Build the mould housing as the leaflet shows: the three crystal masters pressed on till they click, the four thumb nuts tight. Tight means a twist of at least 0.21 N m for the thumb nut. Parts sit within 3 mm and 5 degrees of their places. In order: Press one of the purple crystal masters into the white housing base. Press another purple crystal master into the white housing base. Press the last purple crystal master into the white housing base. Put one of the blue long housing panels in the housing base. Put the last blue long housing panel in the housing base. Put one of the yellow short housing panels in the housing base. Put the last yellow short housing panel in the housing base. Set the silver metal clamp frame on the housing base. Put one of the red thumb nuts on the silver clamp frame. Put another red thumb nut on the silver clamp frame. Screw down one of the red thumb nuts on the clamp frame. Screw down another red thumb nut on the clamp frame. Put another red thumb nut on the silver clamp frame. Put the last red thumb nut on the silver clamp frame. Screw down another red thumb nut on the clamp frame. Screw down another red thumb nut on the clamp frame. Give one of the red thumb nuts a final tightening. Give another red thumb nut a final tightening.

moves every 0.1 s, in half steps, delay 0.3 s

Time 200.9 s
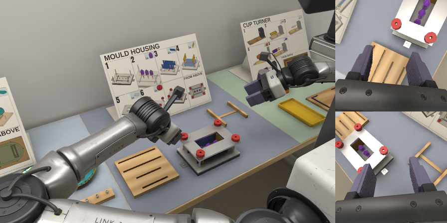C536 R566625446419557512515500599060e685603437 L498627407528568567582519447060e439595308

L496496501503490487500
hold
hold
L500500500
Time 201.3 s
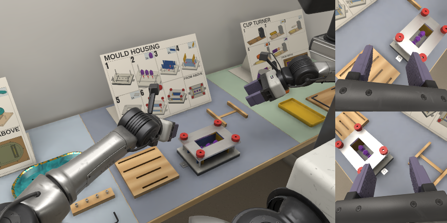C536 R566625446419557512515500599060e685603438 L496625407531558575592500462060e439599303

hold
hold
hold
hold
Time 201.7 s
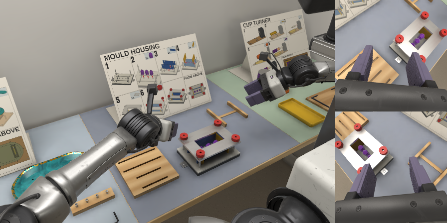C536 R566625447419557512515500599060e685603438 L496625407531558576593500462060e439599303

hold
hold
hold
hold
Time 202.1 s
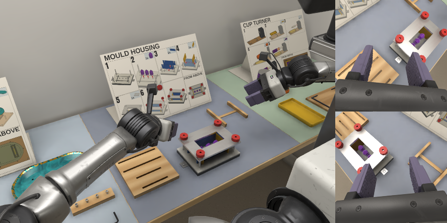C536 R566625447419557512515500599060e685603438 L496625407531558576593500462060e439599303

hold
hold
hold
hold
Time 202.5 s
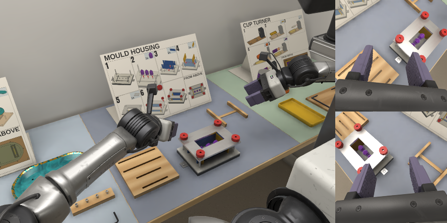C536 R566625447419557512515500599060e685603438 L496625407531558576593500462060e439599303

done
